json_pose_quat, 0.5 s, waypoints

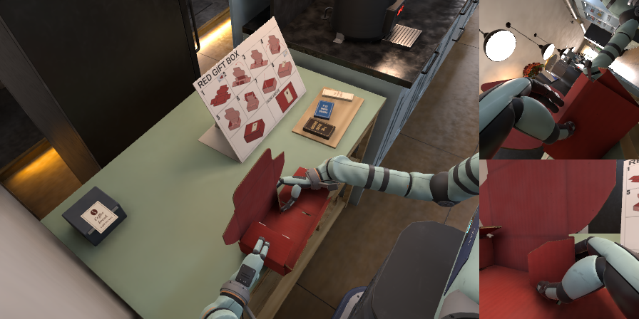R 499 -23 13, 6 86 -51, 93 14 34, 30, tips 21 20 104, 18 65 105, 4 60 105. L 439 148 71, 25 -68 -69, -3 71 -71, 28, tips 14 -25 103, 17 -67 105, 4 -65 105. Base. Camera 237 406 853, 42 -47 -78, -80 -60 -7
{"right": {"position": [0.499, -0.023, 0.013], "rotation": [0.256, -0.501, -0.711, -0.421], "gripper": 0.030, "thumb": [0.021, 0.020, 0.104], "index": [0.018, 0.065, 0.105], "middle": [0.004, 0.060, 0.105]}, "left": {"position": [0.439, 0.148, 0.071], "rotation": [0.110, -0.061, 0.917, -0.378], "gripper": 0.028, "thumb": [0.014, -0.025, 0.103], "index": [0.017, -0.067, 0.105], "middle": [0.004, -0.065, 0.105]}, "base": [0.000, 0.000, 0.000]}

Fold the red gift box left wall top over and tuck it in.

{"right": {"position": [0.499, -0.022, 0.009], "rotation": [0.253, -0.502, -0.711, -0.422], "thumb": [0.013, 0.019, 0.104], "index": [0.018, 0.064, 0.105], "middle": [0.004, 0.059, 0.105]}, "left": {"position": [0.410, 0.179, 0.079], "rotation": [-0.001, -0.232, 0.887, -0.399], "gripper": 0.038, "thumb": [0.012, -0.014, 0.104], "index": [0.018, -0.062, 0.105], "middle": [0.004, -0.062, 0.106]}}
